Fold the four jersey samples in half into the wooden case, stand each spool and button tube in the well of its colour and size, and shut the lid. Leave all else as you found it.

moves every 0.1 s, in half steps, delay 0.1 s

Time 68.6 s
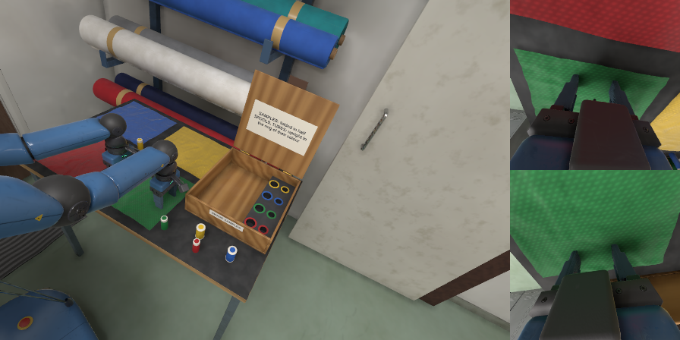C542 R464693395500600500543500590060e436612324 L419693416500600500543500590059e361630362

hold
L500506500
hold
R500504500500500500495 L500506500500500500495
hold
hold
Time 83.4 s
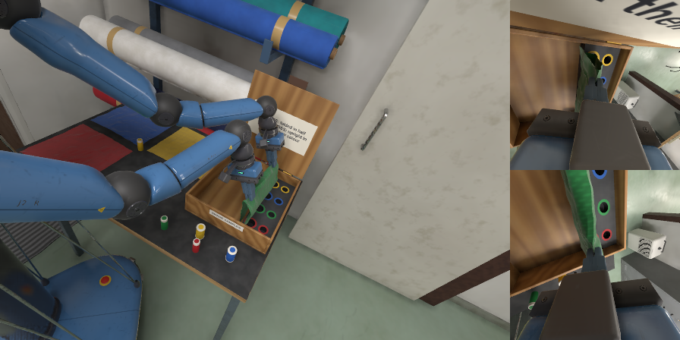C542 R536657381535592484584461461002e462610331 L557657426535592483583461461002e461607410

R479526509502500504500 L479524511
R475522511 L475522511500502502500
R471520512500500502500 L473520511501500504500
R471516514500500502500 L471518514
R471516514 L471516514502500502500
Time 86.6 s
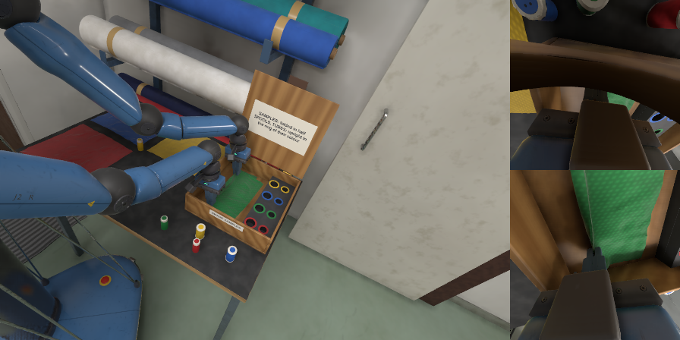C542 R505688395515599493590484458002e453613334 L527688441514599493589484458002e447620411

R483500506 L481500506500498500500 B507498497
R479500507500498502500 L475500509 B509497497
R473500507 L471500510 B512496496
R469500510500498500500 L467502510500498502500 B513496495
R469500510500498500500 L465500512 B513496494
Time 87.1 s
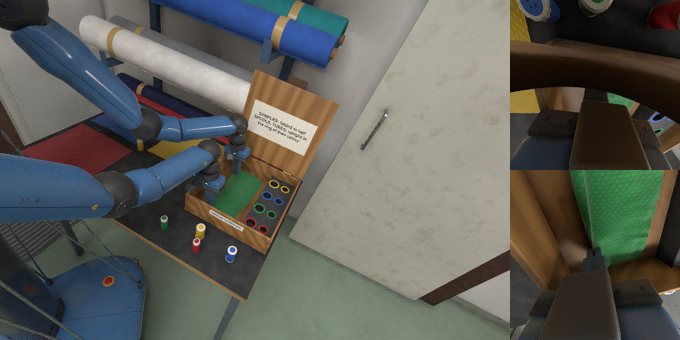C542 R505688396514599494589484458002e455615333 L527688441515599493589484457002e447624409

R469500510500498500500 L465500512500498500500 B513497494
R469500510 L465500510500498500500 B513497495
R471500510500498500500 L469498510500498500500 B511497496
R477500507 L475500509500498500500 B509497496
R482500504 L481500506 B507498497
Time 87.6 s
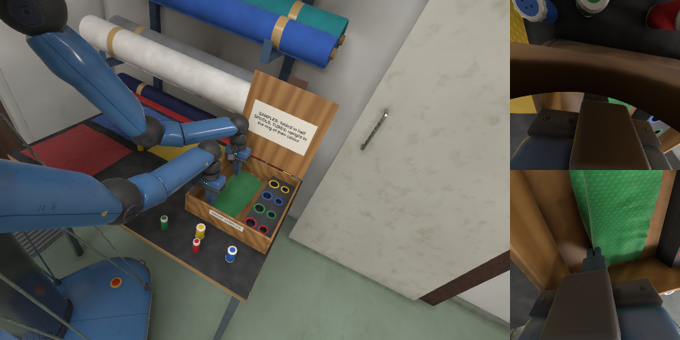C542 R506688396514599493589484458002e457617331 L527688441514599493589484458002e448628407

R490498503 L488498503 B504499498
hold
R498498500 L498500500
hold
hold
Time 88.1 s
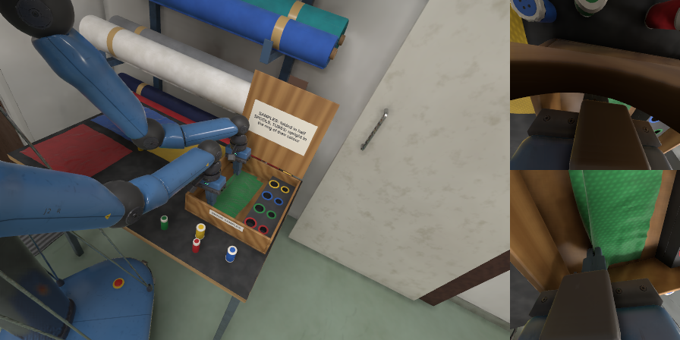C542 R506688395514599493589484458002e458618331 L527688441514599493589484457002e449629406

hold
hold
R500494500 L500494500
R498486500500500498500 L500486500
R498476500 L498474500500500498500
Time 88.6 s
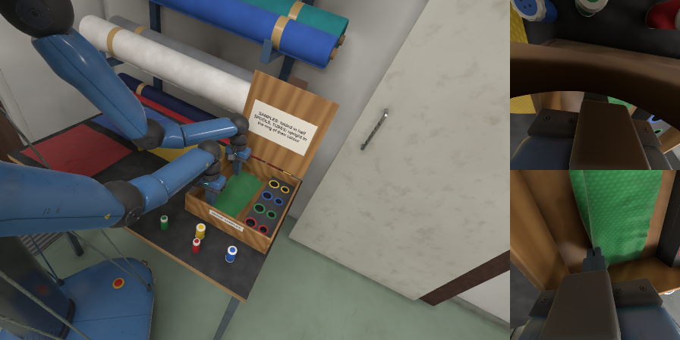C542 R506688395514599493589484458002e458618331 L527688441514599493589484457002e449629406

R500466500498500496500 L498464500498500496500
R500458500 L498458500498500496500
R498452502498500496500 L498452500498500496500
R494450503497500494500 L496450501498500496500
R490450503497500494500 L492450503498500496500
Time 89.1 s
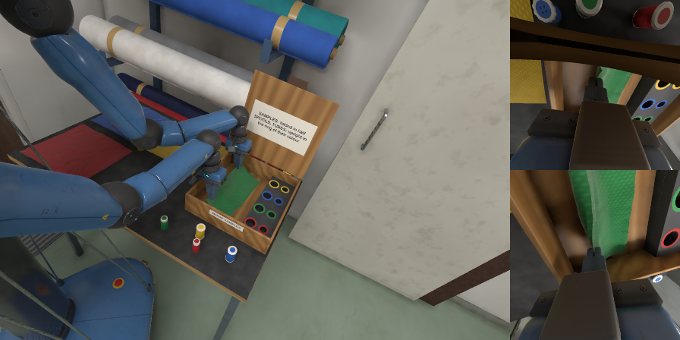C542 R506678396517598492589481458002e457619330 L527678441518598492589480458002e448629406

R489452505498500496500 L487452506498500496500
R485452508498500496500 L485452508497500494500
R483454508497502494500 L483454508497500494500
R483456508497502494500 L483456508498500496500
R483460508498500496500 L483462508498500496500
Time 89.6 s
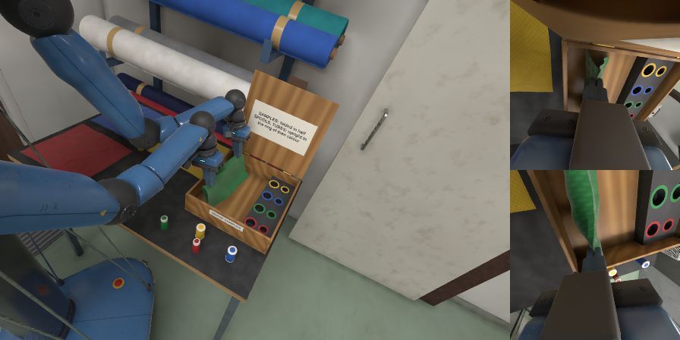C542 R502665398522597490587475458002e455618332 L524664443522597489588475459002e446630407

R483468508498500496500 L483468508
R488484503 L483478506500500498500
L485484506
L492492503
hold
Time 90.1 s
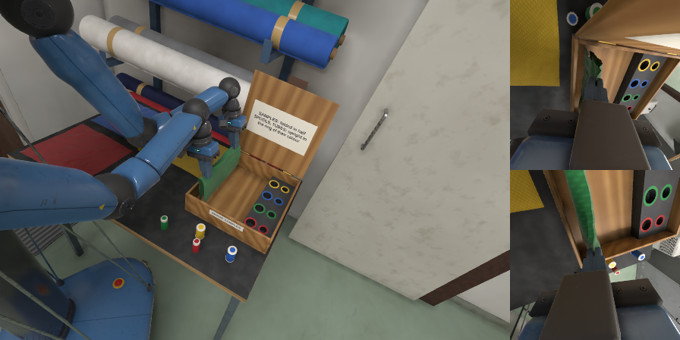C542 R499658399525596488587472458002e453617334 L519657445525596488587472459002e444630409

hold
hold
hold
hold
hold
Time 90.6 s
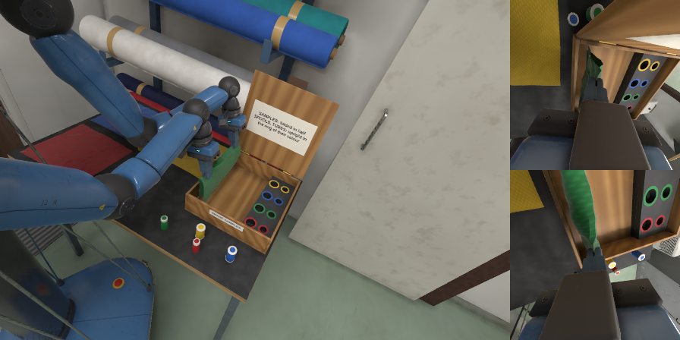C542 R499658399525596488587473458002e453617334 L519656445525596488587473459002e444630409

hold
hold
hold
hold
R500500500 L500502500
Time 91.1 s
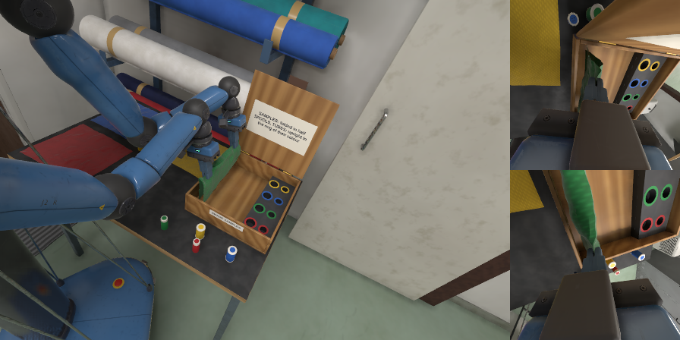C542 R499658399525596488587473458002e453617334 L519656445525596488587473459002e444630409

R502504500500500502500 L502506498500500502500
R504508499502500504500 L506510497
R504510499502500504500 L510514497502502504500
R508514497503498506500 L513518494503502506500
R511516495503498506500 L515520492503500506500
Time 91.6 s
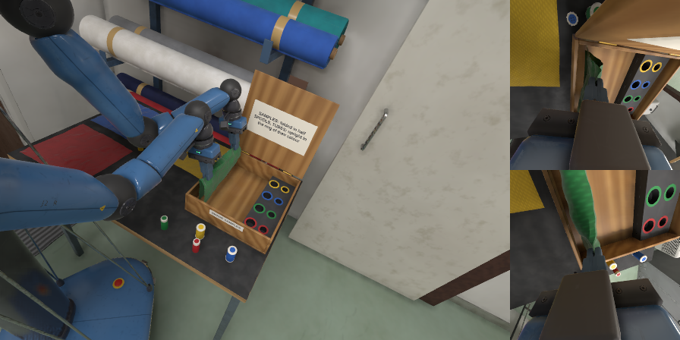C542 R499660399523597489587475458002e454617334 L520659445523597489587474458002e445630408

R515516492503500506500 L517520490503500506500
R517516492503500506500 L521518489503500506500
R523514489503500506500 L523516489503500506500
R525514489503500506500 L525514489503500506500
R527514487503500506500 L527514489502500504500
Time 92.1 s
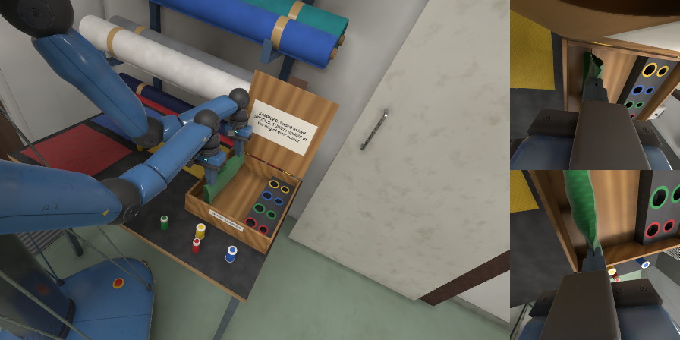C542 R504664397517598492589481458002e457618332 L525664442517598491588481457002e449629408

R527514489502500504500 L527514487502500504500
R527514489502500504500 L527512487502500504500
R525512487502500504500 L527512487502500504500
R525514487502500504500 L525514487503500506500
R525516487503500506500 L525514489
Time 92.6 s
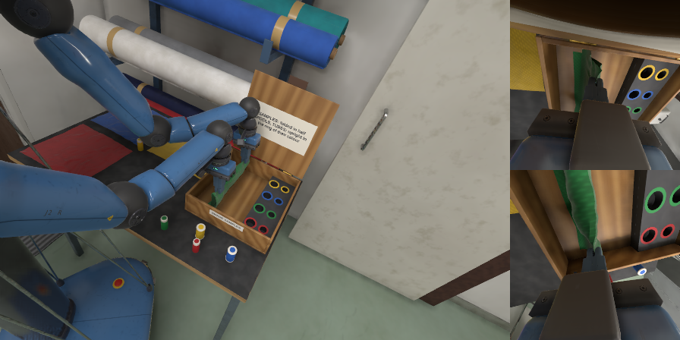C542 R511668393513599494590486458002e461617330 L533668438513599493589485457002e455626407

R527516489 L525516489502500504500
R525518489502500504500 L525518489502500504500
R523518489502500504500 L523518487502500504500
R523518489502500504500 L523518489502500504500
R523518489502500504500 L521518489502500504500
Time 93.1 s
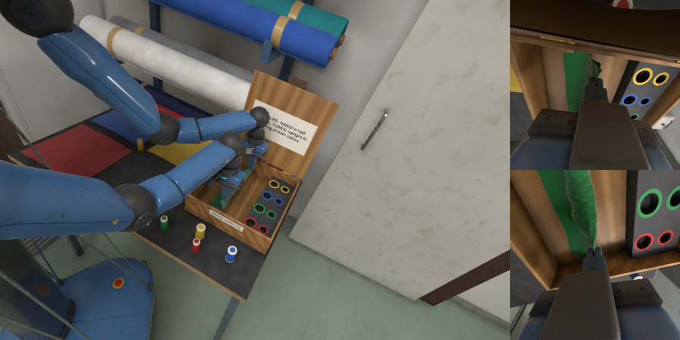C542 R518673390509600496590490458002e466616328 L540673435509600496590490457002e461622406

R521520489502500504500 L521518489502500504500
R519520492501500504500 L519520490
R519520492501500504500 L519520492502500502500
R517520492 L517522492502500504500
R515520492502500502500 L517520492
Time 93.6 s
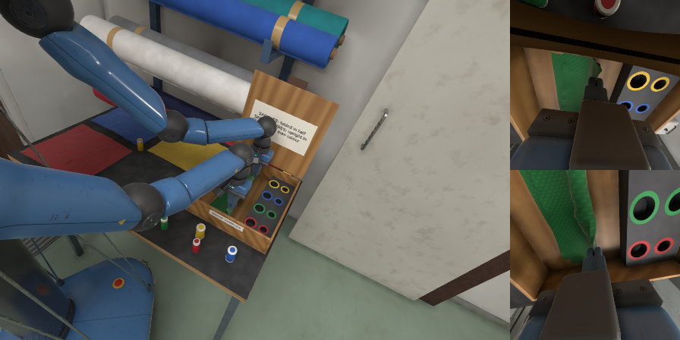C542 R524679387505600498590495458002e470614328 L545679432505600498590494457002e467618406

R515520492502500504500 L515520492500500502500
R513520492502500504500 L515518494501500504500
R511518495 L511518495502500504500
R511516495502500502500 L509516495502500502500
R507514495502500504500 L507514495502500502500
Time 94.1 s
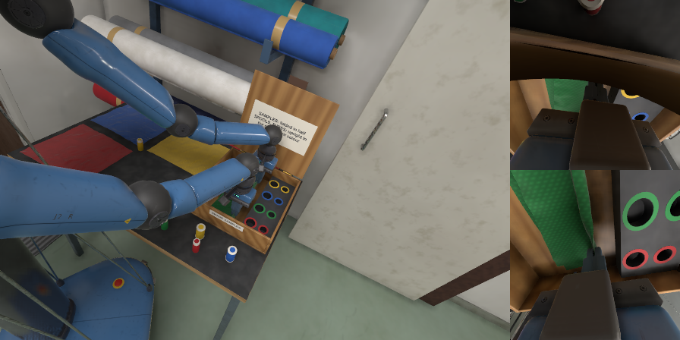C542 R528685385502600499590497457002e474611328 L550685430502600499590498457002e474611406

R506512497501500504500 L506512497
R504508499 L504508498500500502500
R502504500 L502504498
hold
hold
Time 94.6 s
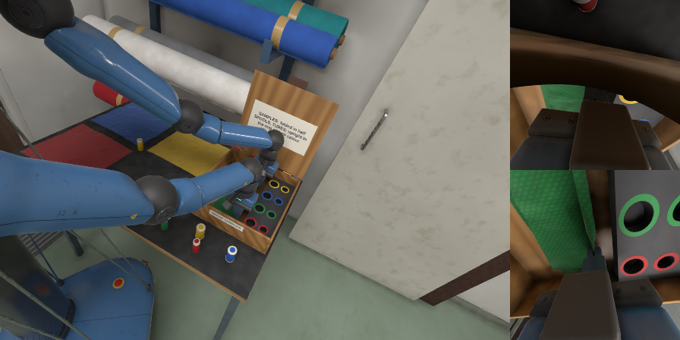C542 R530688385500600500591500458002e477608329 L551688429500600500590500457002e478607406

L500498500
R500500500
hold
hold
hold
hold
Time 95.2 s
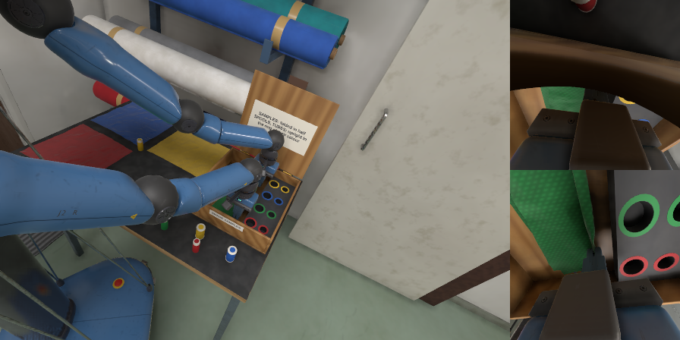C542 R530688385500600500591500457002e477608329 L551688429500600500590500457002e478607406

hold
R500500500500500500510 L500500500500500500510
R500500500500500500505 L500500500500500500505
R500498498500500500507 L500500500500500500507
R500498498 L500500498
R502500500
hold
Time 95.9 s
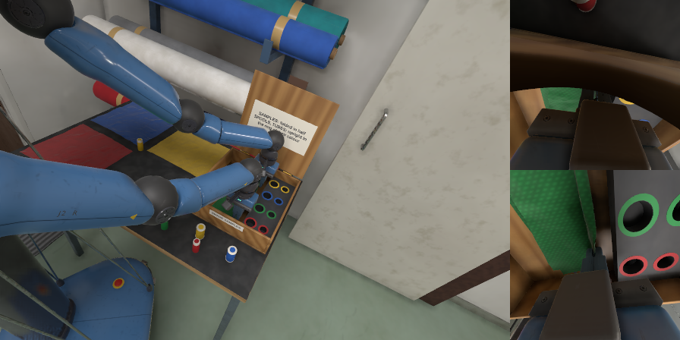C542 R530688385500600500591500457005e477608329 L551688429500600500590500457008e478607406

R500498500500500500506 L500498500500500500506
hold
R500498498500500500504 L502498500500500500504
R502494498 L502494498
R502490498500500498503 L502488498500500498503
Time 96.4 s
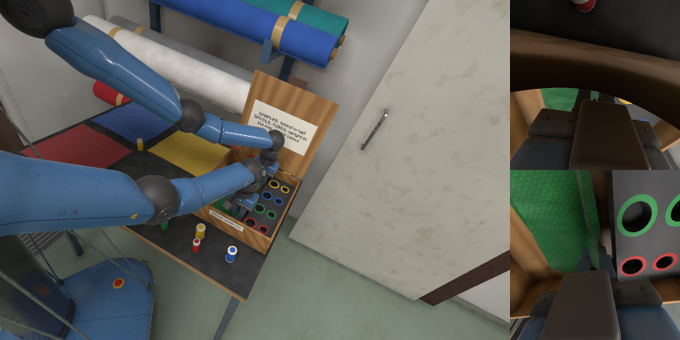C542 R530688384500600500591500457018e477608329 L552688429500600500590500457018e478606406

R502480500 L500480498
R500472500498500496506 L500472500498500496506
R498460500497500492500 L500460502497500492500
R494452501497500490508 L496452502497500490508
R490444501495500491500 L490444503495500491500
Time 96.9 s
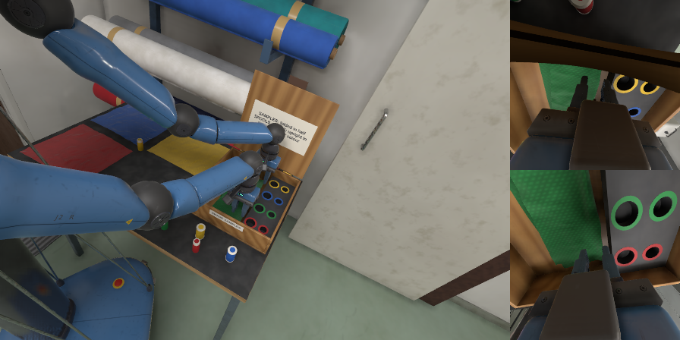C542 R531680384505600498590495457034e474611327 L552680429505600498590495457034e474611406

R488440503493500489506 L486440504495500489507
R484440502492500485500 L482440502492500487500
R478442503492500485504 L478444501492500485503
R476452501492500485500 L478450501492500485500
R478460499494500485500 L480460501492500485500
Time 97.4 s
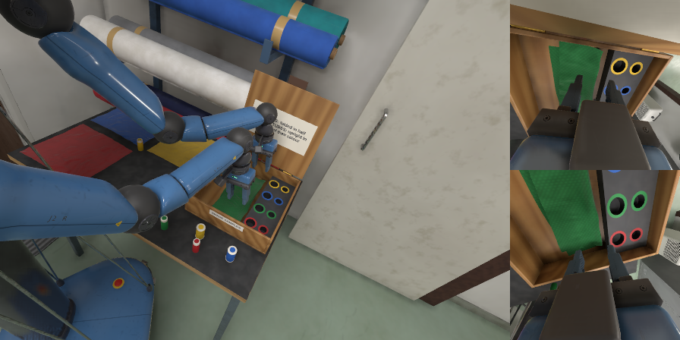C542 R526664385518598492589481458045e468615327 L547664430518598492588480458045e465619406

R484472498495500489500 L484474500495500489500
R492484499495500495500 L490484499497500494500
R496494501
R500498502 L500500500
hold
